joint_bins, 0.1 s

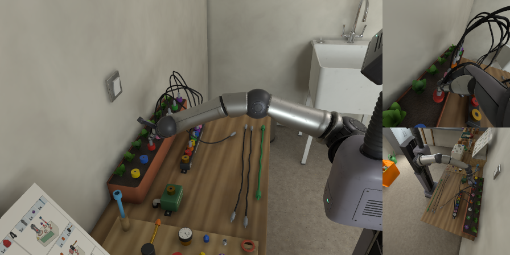R joints 114 2 14 48 108 56 -36, 726 -221 155, 61 -3 -79, -3 -100 1, 0, tips 15 34 106, 22 44 106, 6 46 107, -8 35 51. Torso joints 730. Base. Camera 325 628 808, 23 -80 -56, -97 -24 -5

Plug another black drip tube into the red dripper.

128 128 128 128 128 128 128 0 128 128 128 128 128 128 128 128 128 128 128 128 128 128 128 128
